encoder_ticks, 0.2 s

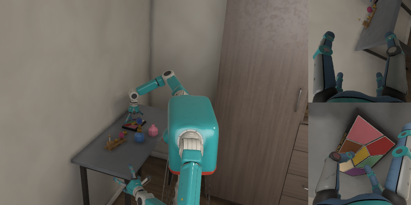R joints 47 95 -68 97 95 -65 51, 381 -551 48, -1 -1 -100, 80 -60 0, 34, tips 0 -23 123, 96 0 109, 0 24 123, -96 0 109. L joints 4 64 -46 124 26 13 89, 345 167 74, 53 -84 -7, -82 -50 -28, 126, tips 0 73 123, 73 0 123, 0 -73 123, -73 0 123. Torso joints 391. Base. Camera 172 1425 1098, 3 -91 -41, -100 -4 2
2588,3123,1275,3152,3129,1309,2626,34,0,-23,123,96,0,109,0,24,123,-96,0,109,2088,2780,1519,3460,2339,2200,3058,126,0,73,123,73,0,123,0,-73,123,-73,0,123,391,0,0,2048

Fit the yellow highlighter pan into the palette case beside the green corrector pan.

2579,3197,1282,3224,3115,1324,2648,43,0,-31,123,96,0,109,0,32,123,-96,0,109,2087,2780,1520,3460,2339,2200,3057,126,0,73,123,73,0,123,0,-73,123,-73,0,123,391,0,0,2048
